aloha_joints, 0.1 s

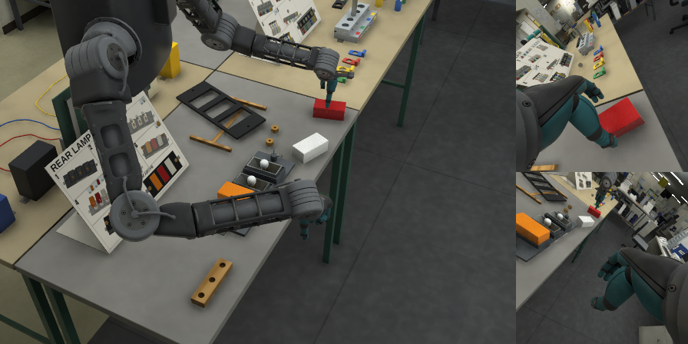R joints 26 44 -39 92 -101 65 126, 503 -211 187, 0 0 -100, 26 97 0, 44, tips 15 17 124, 24 75 125, 6 77 125, -10 40 66. L joints 10 31 -12 77 -4 -86 97, 473 516 80, -1 0 -100, 0 -100 0, 83, tips 15 3 124, 24 -95 125, 6 -96 125, -10 -40 66. Torso joints 547. Base. Camera 587 -1222 1280, -15 73 -67, 98 20 0
[0.166, 0.549, -0.203, 1.338, -0.068, -1.501, 1.686, 0.87, 0.015, 0.003, 0.124, 0.024, -0.095, 0.125, 0.006, -0.096, 0.125, -0.010, -0.040, 0.066, 0.460, 0.771, -0.677, 1.601, -1.758, 1.127, 2.198, 0.46, 0.015, 0.017, 0.124, 0.024, 0.075, 0.125, 0.006, 0.077, 0.125, -0.010, 0.040, 0.066, 0.547, 0.000, 0.000, 0.000]

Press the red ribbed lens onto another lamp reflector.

[0.201, 0.519, -0.226, 1.226, -0.092, -1.421, 1.696, 0.74, 0.015, -0.004, 0.124, 0.024, -0.091, 0.125, 0.006, -0.091, 0.125, -0.010, -0.040, 0.066, 0.460, 0.771, -0.677, 1.601, -1.758, 1.127, 2.198, 0.46, 0.015, 0.016, 0.124, 0.024, 0.075, 0.125, 0.006, 0.077, 0.125, -0.010, 0.040, 0.066, 0.547, 0.000, 0.000, 0.000]
